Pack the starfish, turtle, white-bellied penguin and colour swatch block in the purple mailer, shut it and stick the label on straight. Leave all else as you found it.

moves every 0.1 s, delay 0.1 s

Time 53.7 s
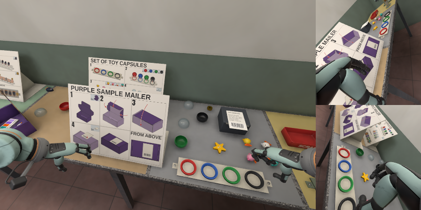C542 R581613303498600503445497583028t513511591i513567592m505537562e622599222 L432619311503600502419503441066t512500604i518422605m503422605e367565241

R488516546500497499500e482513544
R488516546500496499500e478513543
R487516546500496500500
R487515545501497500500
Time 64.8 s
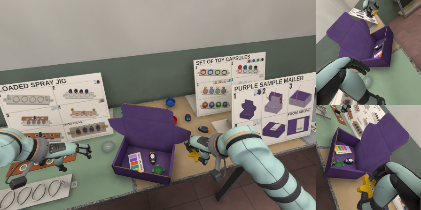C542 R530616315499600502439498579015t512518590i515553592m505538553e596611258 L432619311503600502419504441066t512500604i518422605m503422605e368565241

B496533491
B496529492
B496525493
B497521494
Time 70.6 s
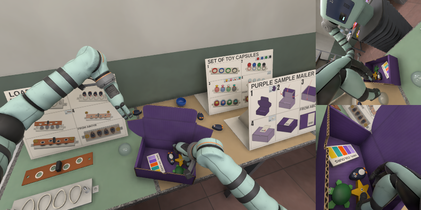C542 R522641328499600502447498585021t513516591i514563591m505536561e584617256 L469596347521596515442500581032t512483604i518438605m503438605e406570305

R506456491500494500500
R510461484500490500500e514488509
R514465478499486500500e519488505
R515470476499484500500
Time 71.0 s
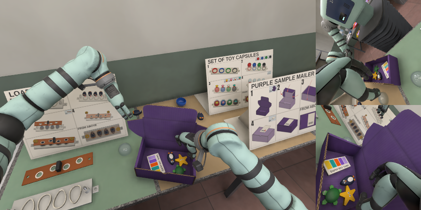C542 R525623324499600502440498580021t513516591i514563591m505536562e589612261 L469596347521596515442500581032t512483604i518438605m503438605e406570305

R510482484499489500500
hold
hold
hold
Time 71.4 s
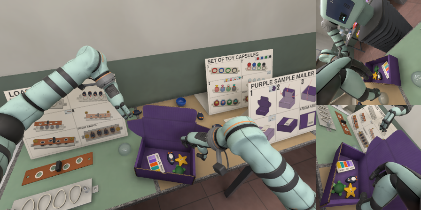C542 R528615318499600501428498569021t513516591i514563591m505536562e595608262 L469596347521596516442500581032t512483604i518438605m503438605e406570305

Ri500500501
Rt501498503i500503505m500500504
Rt501492510i500511512m499502518
Rt501482513i502520512m498519535
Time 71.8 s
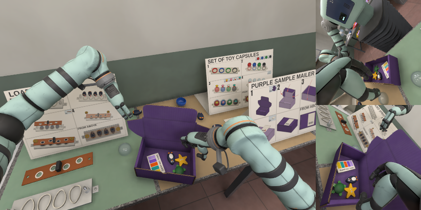C542 R529615317499600501428499569022t513516591i513564593m505536563e595608262 L469596347521596515442500581032t512483604i518438605m503438605e406569305

Rt499477509i503522507m498546538
Rt499481504i504514502m499546526
Rt499489500i503506500m500537509
Rm500518500
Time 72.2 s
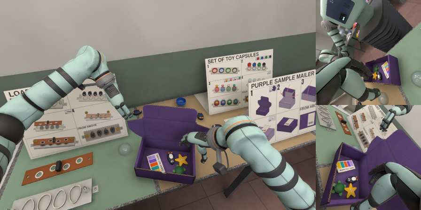C542 R529615318499600501428499569073t513494604i516588604m503571605e595608262 L469596347521596516442500581032t512483604i518438605m503438605e406569305

hold
R501498499501499500500t500503501i500494501m500497500
R504495502502492500500t500508501i500488501m500489500
R508492505503485499500t500511501i500485501m500488500
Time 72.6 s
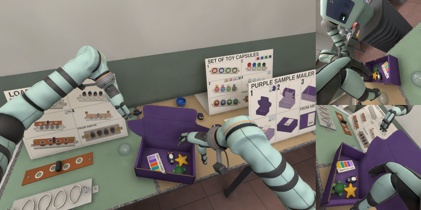C542 R529615318499600501428498569081t513490604i517588605m503588605e595608261 L469596347521596515442500581032t512483604i518438605m503438605e406569305

R510490506504483499500t500512500i500488500m500488500
R510490506504483500500t499511500i500489500m500488500
R510491505503482500500t499511500i500489500m500488500e503493505
R510490506503482500500t500513500i500495500m500489500
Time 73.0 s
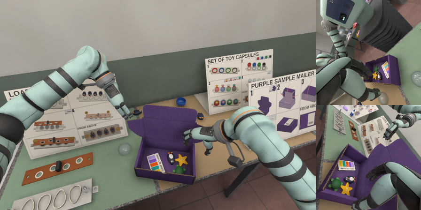C542 R532611320499600506413496549056t513504605i517571605m503573605e598604263 L469596347521596516442500581032t512483604i518438605m503438605e406569305

R509490506504482500500i500495500m500495500
R510491506504482499500t500503500i500497500m500496500
R510491506504483499500t500503500
R510490506503483499500t500503500i500497500m500497500
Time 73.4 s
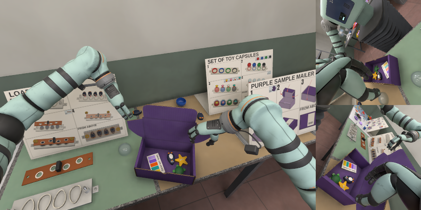C542 R537608324497599511403494522036t513515605i517564605m503563605e600601266 L469596347521596516442500581032t512483604i518438605m503438605e406570305

R510490505503482499500t500501500i500499500m500499500e499490511
R509491505504482500500t500501500
R509491506504483500500m500501500
R510490506504483499500
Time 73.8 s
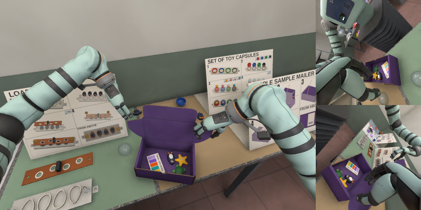C542 R541604327494599516400494494033t513516605i517562605m503561605e601596270 L469596347521596516442500581032t512483604i518438605m503438605e406570305

R510490506503482499500
R510490506503482499500
R510491506504483499500
R510491506504483499500
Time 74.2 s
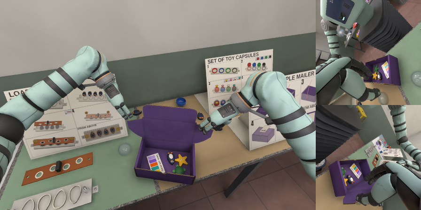C542 R545600330490598518406496467033t513516605i517562605m503562605e601589275 L469596347521596516442500581032t512483604i518438605m503438605e406570305

R509490505504483499500
R509491505503484500500
R506494503502490500500
hold
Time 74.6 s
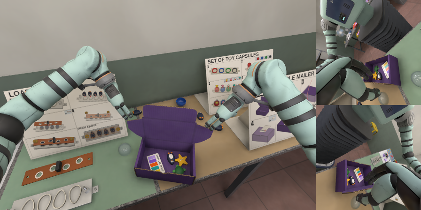C542 R549597333485597521418499443033t513516605i517562605m503562605e601582280 L469596346521596516442500581032t512483604i518438605m503438605e406570305

hold
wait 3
R500498498
hold
hold
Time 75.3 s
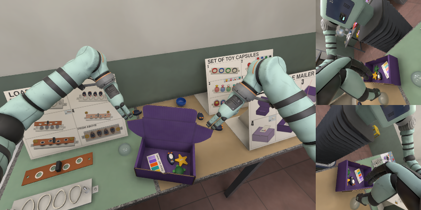C542 R549596333485597521419500441033t513516605i517562605m503562605e601582280 L469596346521596515442500581032t512483604i518438605m503438605e406570305

R491510501e488510503 L509510497
R483522502e480518503 L518522496
R483525503e481519501 L518525497
R486523502 L514523497500499500500
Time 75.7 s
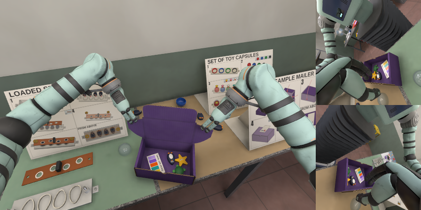C542 R545603335485597521419500441033t513516605i517562605m503562605e597586281 L474603346521597515442500581032t512483604i518438605m503438605e408573305

R490519500500503500500 L511519496500496500500
R493513498501507500500 L507513496500493500500
R495507497501512500500 L504506496500488500500
R497501496500516500500 L502501495501484500500
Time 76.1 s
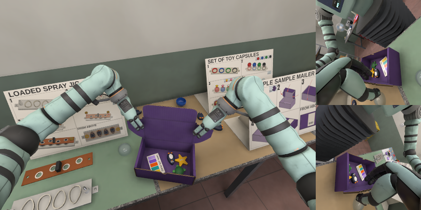C542 R540611335486597522415500448033t513516605i517562605m503562605e592593279 L478611345520597516435500576032t512483604i518438605m503438605e411580304

R498499496500518500500 L501499495501482500500e491510490
R498499496500518500500 L501498496500482499500
R498498496500518500500e499512490 L502498496500482499500
R498498497500518500500 L502499496500482500500
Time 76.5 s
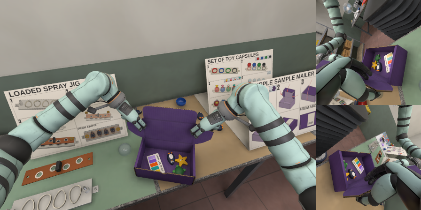C542 R540611334493597525404500473033t512516605i517562605m503562605e594598274 L479611344514597522417500555033t512483604i518438605m503438605e406584299

R497499496500518500500 L502499495500482500500
R497499496501518500500 L502498495500482500500
R497499496501518500500t501501499 L503498495500482500500
R496499496500518500500 L503499495500482500500t502499500
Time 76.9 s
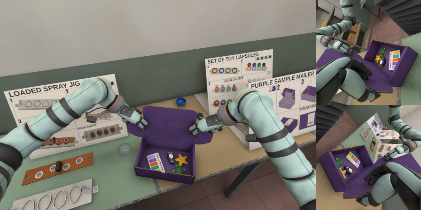C542 R539611333500597526400500501034t512516605i517562605m504562605e594602270 L479611342508597525405500530034t512484604i518438605m504438605e402585296

R496498496500518500500e495509494 L503499495500482499500
R495498496500518500500t502502500 L504498494501482499500
R494498495501517500500 L505498493500483500500
R493498494501515500500 L506498493500485500500e501505497
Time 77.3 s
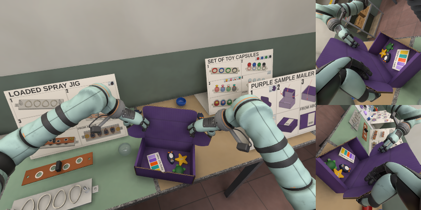C542 R537611331507597525404500528033t512516604i517562605m504561605e593606267 L480611340501597526400500503034t512485604i518438605m503438605e399586293

R491498493501511502500 L507498491500489498500t502497500
R488498493501507503500 L509498489500493497500
R487498493502504505500t501503500 L511498490501496495500t501497501
R488497494504501507500 L511497491502498492500
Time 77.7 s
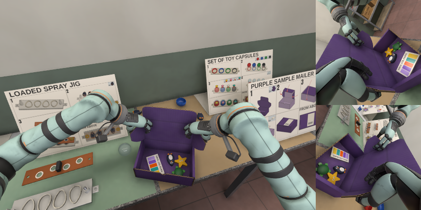C542 R533611329508596525409496542034t513515604i517562605m503562605e590609265 L484611337501597526401504488035t513485604i518438605m503438605e399588291

R487497497504500509500 L511497493501500490500t501495500
R487497499504500509500t501505500 L513497495501501490500
R488497501505500509500 L513497498502500490500t501494499
R489498503504500509500e486512491 L512498499502500490500
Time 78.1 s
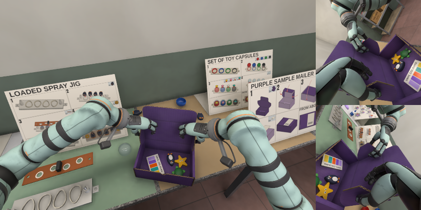C542 R527610329495595531411482542034t513515605i517562605m503562605e587613261 L489610335514595528403519487034t513485605i518438605m503438605e400594288

R493498502503500506500t501505500 L508498499501500494500
R499498499501500501500 L502498499500500499500
R508495496497500494500 L492494499499500506500t501496499
R517490493495500489500 L483489498499500512500
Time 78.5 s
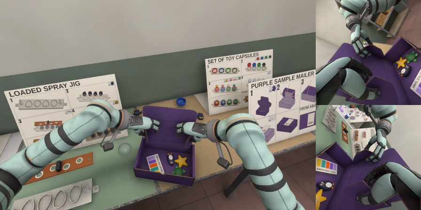C542 R525610329491594533412476542032t513517605i517562605m503562605e583616258 L491610335520594528404524488032t513483605i518438605m503438605e401597286

R522485493495500489500t501503499 L478485499499500513500
R524481494495500490500 L477482501498500511500t500498500
R524478495496500493500t501501499 L477479503498500508500t500499500
R523478497496500496500t500498500e519478511 L478478504498500505500t499502500e490478503
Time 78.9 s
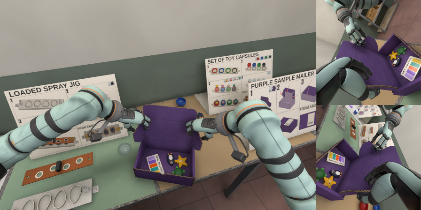C542 R535603327505596526410493543029t514520604i517562605m503562605e593607265 L481603335503596527401507487029t514480604i518438605m503438605e396585290

R518481499495500501500t499496500e513484507 L483481504495499501500t499503500
R513485501493501505500 L489486504492499497500t499503500
R508491503492502510500 L495491505490499493500
R504495504491502514500 L498494506488498490500
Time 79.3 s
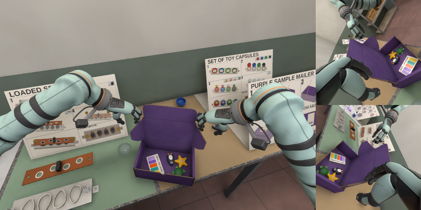C542 R542596327502598518410494544032t513517604i517562605m503562605e600600268 L475597337504598518401507486032t513482604i518438605m503438605e392578291

R502496504491501515500 L500496505486498489500
R501496504491501515500 L501496505486499488500
R501497505491502515500 L501497505487499488500
R502497505491502515500e492508498 L501497504487498488500
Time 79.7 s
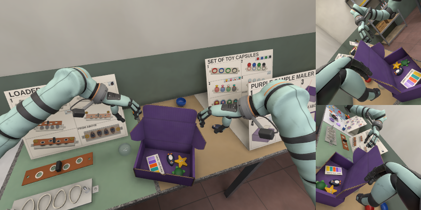C542 R542595329479598503414480548033t513516604i517562605m503562605e600600267 L475595339522598497404521481032t513483604i518438605m503438605e393579291

R502497504491502516500 L500497504487498488500
R501497504491502516500 L500497504486498488500
R502497504491502515500 L501498504486498489500
R502498504491502515500 L501498505487498489500
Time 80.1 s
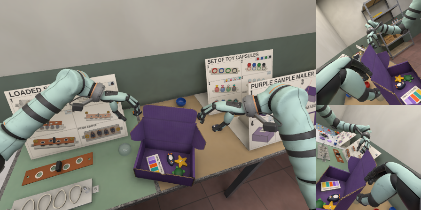C542 R542594331456589491422467554033t513516604i517562605m503562605e597603266 L476594341539589478410533472032t513483604i518438605m503438605e395583291

R501498505491502515500 L501498505487498488500
R501498504491502515500 L502497504487498488500
R501498504491502516500 L501497504487498488500
R501498504491502516500 L501498504486498488500
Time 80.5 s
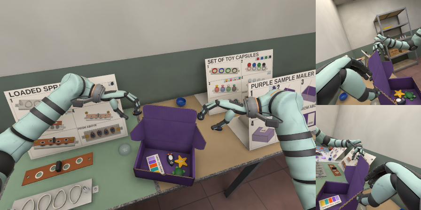C542 R541593333436574480433459561033t513516604i517562605m503562605e595605266 L477593343555574462418542462032t513483604i518438605m503438605e398587291

R500498504491502515500 L501499503486498488500
R500498503491502515500 L502499503487498488500e514516500
R501498503491502516500 L502498504487498489500e519521499
R501499504491502516500 L501498504487498489500e522523498
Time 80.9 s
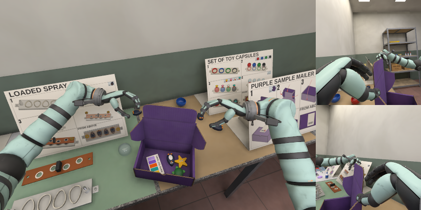C542 R541592335420553473445453569033t513516604i517562605m503562605e592608265 L478592345568553450427547450032t513483604i518438605m503438605e402592291

R500499504491502515500 L502499503486498488500e523522497
R500498503491502514500 L502498502487499489500e522519497
R500498501495502509500 L501499501493499493500
hold
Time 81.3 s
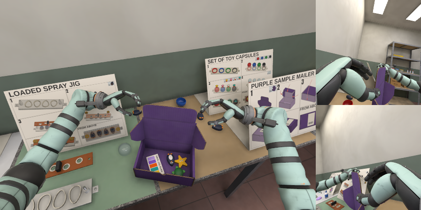C542 R541591337410531470458453577033t513516604i517562605m503562605e588611263 L478591347577531443436547439032t513483604i518438605m503438605e411602289

R500499498500500500500 L500498498500500500500
hold
R498499499 L502498499
R489498500 L511498497e511505501
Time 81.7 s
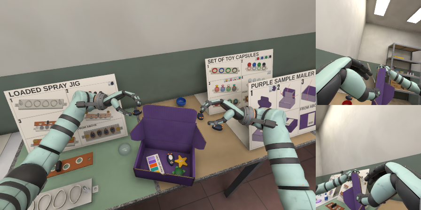C542 R541591337409530470459453578033t513516604i517562605m503562605e587611263 L478591347577530444437548439032t513483604i518438605m503438605e412603289

R479498500500501500500 L520498494500501500500e519509501
R475498499501501500500e482506501 L523498493e518508501
R475498498502501500500 L521498493502501500500
R481498497506501499500 L515499493506501499500
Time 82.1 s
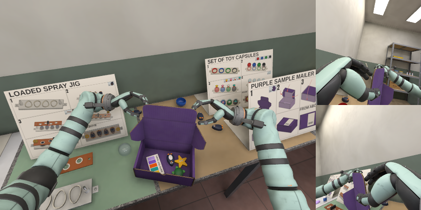C542 R532591337409530471459452578033t513516604i517562605m503562605e582613263 L486591345576530443436548440032t513483604i518438605m503438605e418606289

R487498495510501498500 L510498492510501498500
R493498493514500497500e500502498 L505498492515500497500
R498498492517500497500e504501497 L500498492518500497500
R500499492518500497500 L499498491518500497500
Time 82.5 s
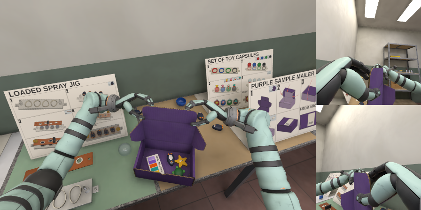C542 R527591335410538478458440569033t513516604i517562605m503562605e579615262 L490591342577537448438560450032t513483604i518438605m503438605e421608288

R499498491519500497500 L499498491518500497500
R498498491519500497500 L498498491518500497500
R498499490518499497500i501500500e505501496 L499499490518500497500
R498500487518499497500e506502493 L498500488518500496500
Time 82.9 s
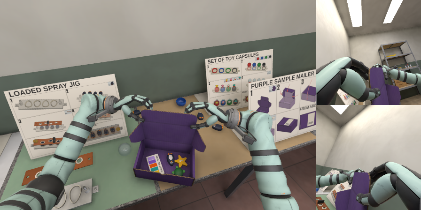C542 R526591332412547490455425549033t513516604i517562606m503562605e577617260 L489591339579547461441574469032t513483604i518438605m503438605e423611285

R499501485518500497500 L498501485518501496500
R498502484518500497500 L498502484518501497500
R497502483518499497500e504505489 L498502483518500497500
R497502484518499496500t499500501e506504489 L497502484518500497500
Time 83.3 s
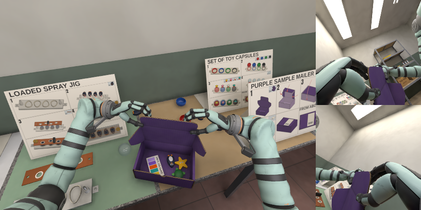C542 R525593327414552505451417527034t513516604i518563606m503562605e578619256 L488593333582552475445583492032t513483604i518438605m503438605e424615280

R497503485518499496500i500498499 L498503485518501497500t500501500
R498503488518500497500 L498503488518501497500i500501500
R498503490518500497500t499501500e504502492 L498503490518500497500
R498503492518499497500e506501495 L499502492518500497500t499501501
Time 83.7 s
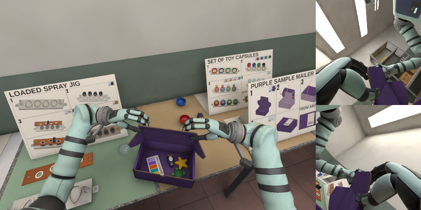C542 R524595322417553520447415503034t513516605i518563605m503562605e578622251 L487595328584553490449585515033t514483604i517437605m503438605e425619275

R499503493518499497500 L500503493518501497500t498501501
R499504494519499496500t498501500i500497500 L500504494519501497500
R499504495519499496500i500496500e504500496 L499504495519500497500i501502500
R499504495518499497500e505500495 L500504495518500497500
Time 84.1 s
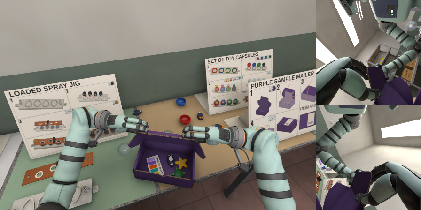C542 R524596320420550534442421479034t513516605i517564605m503562605e578623248 L487596326587549504453579539034t513484605i517437605m503438605e428621272

R499505495518500497500t498501499i501496500 L500504495518501497500t499499500i501503500
R499505495518500497500 L500505495518501497500
R499505496518499496500i501495500e500502496 L500505496518500497500t499499499
R500506497518499496500e505500496 L500505497518500497500e502503495
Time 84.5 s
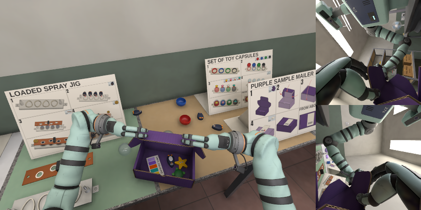C542 R524599318422542547439432459033t512517604i518563605m503562605e578624245 L487599325589542517457567560034t512484605i518437605m503438605e430623269

R500506497518500496500e501501495 L500506497518500497500t500500499i500503500e500502495
R500506498519500496500 L500506497518500497500e499502495
R500506498519500497500t501500500e499502496 L500505498519500497500e496501496
R500506498518500497500i500495499e504500495 L500506499519500497500e498501496
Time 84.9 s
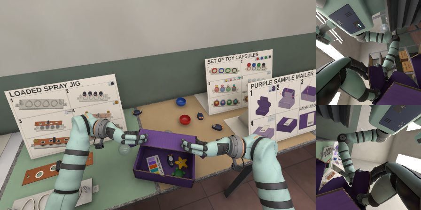C542 R524601318424531557436451441033t512517604i518563606m503562605e578625243 L487601324591531527460550577033t512484604i518438606m503438605e431624266

R500506499518500496500e500501496 L500506499518500497500e498501496
R500506500518500496500e499501497 L500506499518500497500e497501496
R500506500518500497500e504500497 L500506500518500497500
R501506500517500497500e503500497 L501506500517500498500i500501499e511503497
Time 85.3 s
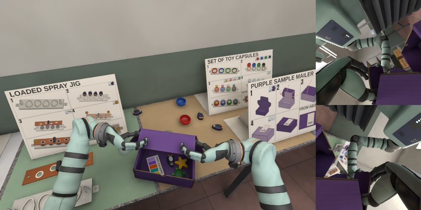C542 R524604318425517564434472430032t513517604i518561605m503562605e578625241 L487604324592517534462528588031t511482604i518439606m503438605e430624265

R501505501514500497500 L501505501514500498500t502501501
R501501501503500499500i501498499 L501501502503500500500t503502501i500500499
R501497501492500501500t500499501i501498500 L501496502492500502500t504501501i500499500
R501493502486500502500 L501493502485500502500
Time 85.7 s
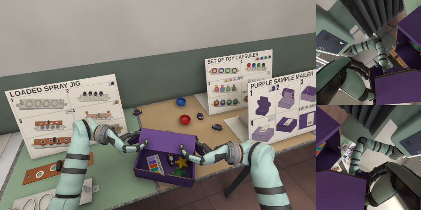C542 R524605319426511566433482428031t513517604i518561605m503562605e579625240 L487605325592511536462517591031t511483605i518439605m503438605e433625264

R501491502483500503500i501499500 L501492502482500502500t503501500
R501491501481500503500 L501491501482500503500t501501500i500499500
R501491501481500503500 L500490500482500503500t499500499
R500491501481500504500i500499500e503497507 L500491501482500503500e495496507
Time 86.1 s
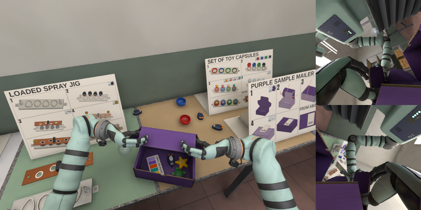C542 R524602319425525561434461435033t512516605i518561605m503562605e583623242 L487602326592524532461539583033t514484605i518438605m503438605e429624266

R501491501481500504500e500498507 L501491502482500503500e496496508
R501491502482500503500e503496507 L500491502482500503500t499500500e494495508
R501492502482500503500 L499492502482500503500
R503492502482500503500 L499493503482500503500
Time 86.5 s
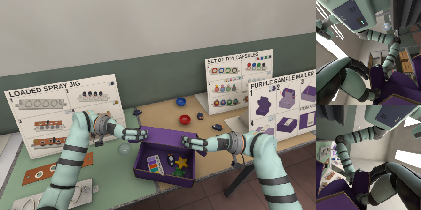C542 R524600320423537552437441449033t513516605i518561605m503562605e584622245 L487599327590537523458559569033t513484604i518438605m503438605e426622269

R504493503482500504500i499499500 L498494504482500503500
R505495503482500504500 L498494504482500503500
R504495503482500503500i499500500 L498495504482500503500
R504495503482500503500 L497495505482500503500
